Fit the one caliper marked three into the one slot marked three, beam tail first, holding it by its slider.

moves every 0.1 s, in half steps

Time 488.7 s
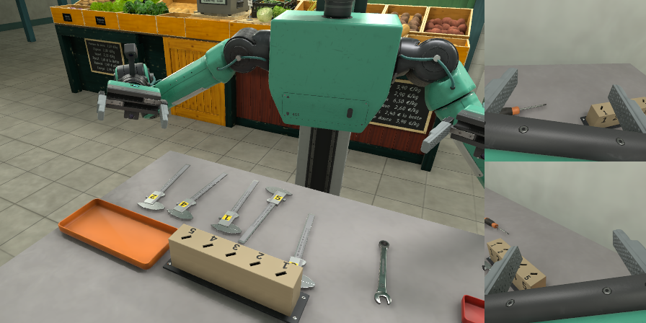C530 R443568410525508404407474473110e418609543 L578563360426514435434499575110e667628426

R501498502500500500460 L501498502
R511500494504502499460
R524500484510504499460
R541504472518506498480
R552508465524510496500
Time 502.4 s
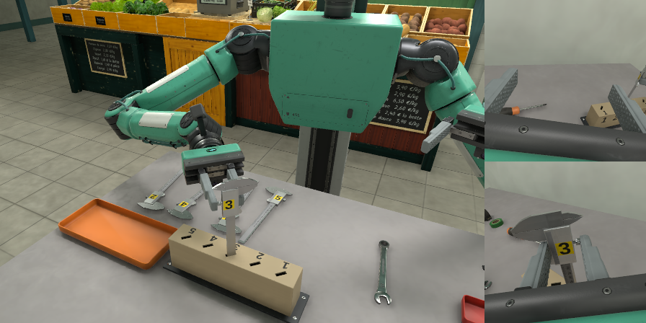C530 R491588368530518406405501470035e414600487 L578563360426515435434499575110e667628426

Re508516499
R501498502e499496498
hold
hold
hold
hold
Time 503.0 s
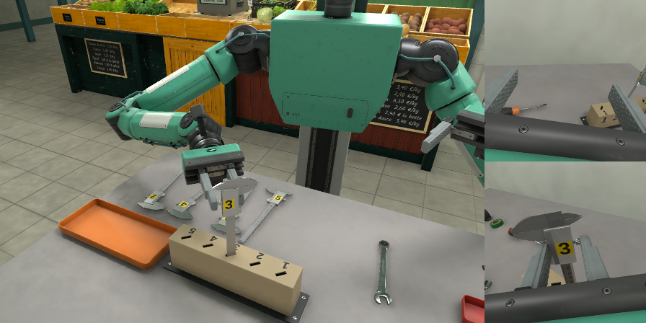C530 R491588368530518406405501470035e415601487 L578563360426515435434499575110e667628426

hold
R503498501500500500525
hold
hold
hold
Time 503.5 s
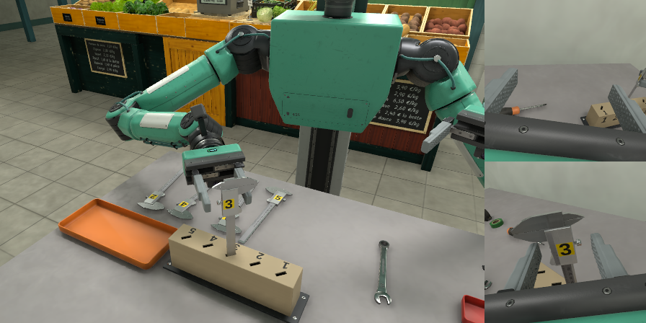C530 R492588368530518406405501470060e415601487 L578563360426515435434499575110e667628426

R498496507500500500515
R494494521e499510515
R489488537e495514531
R483482552e486498542
R481474559e477478547
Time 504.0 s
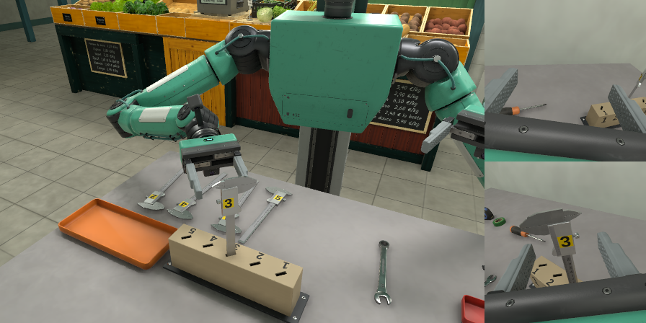C530 R489585376529518406405501470075e413602493 L578563360425515435434499575110e667628426

R483470558e475468546
R486468549
R490470535
R496476520
R499488509
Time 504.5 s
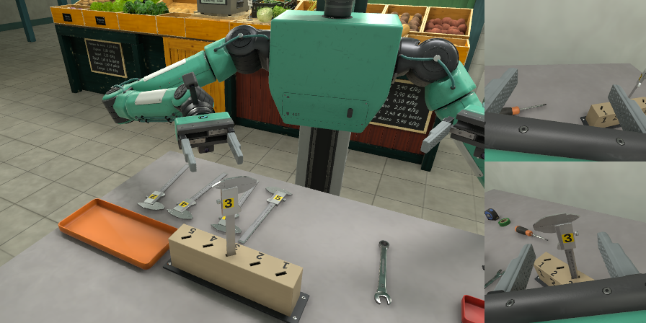C530 R486579386529518406405501470075e408595501 L578563360426515435434499575110e667628426

R501496504
hold
hold
hold
R501498502
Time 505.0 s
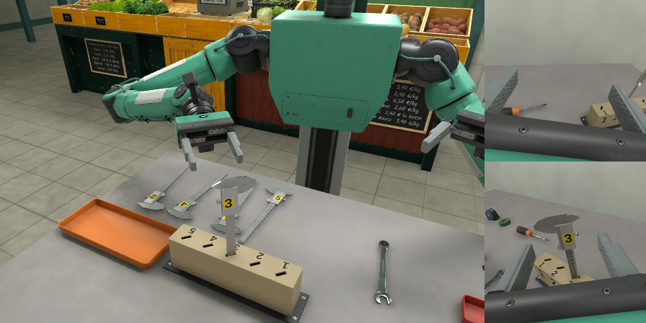C530 R486579386529518406405501470075e408594502 L578563360426515435434499575110e667628426

hold
hold
hold
hold
hold
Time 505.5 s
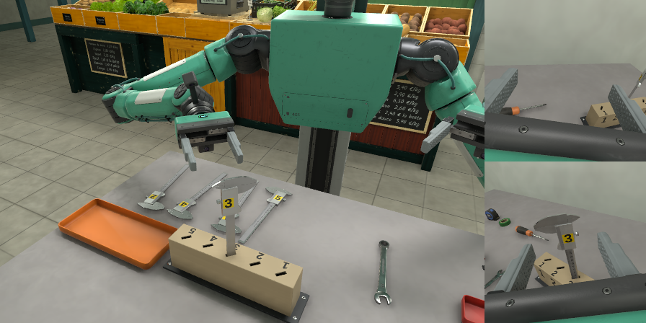C530 R486579386530518406405501470075e408594502 L578563360426515435434499575110e667628426

done
